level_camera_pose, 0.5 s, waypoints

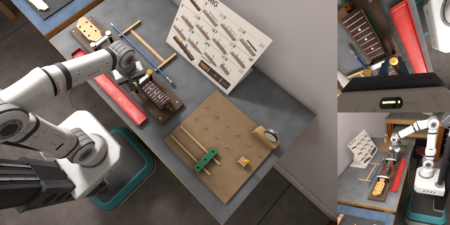R -165 800 386, 0 100 0, -92 0 -39, 24. Camera 891, -2 95 31, 100 2 0
R459700346500600500408500461024

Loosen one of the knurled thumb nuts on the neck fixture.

R459700346500600500505500400000
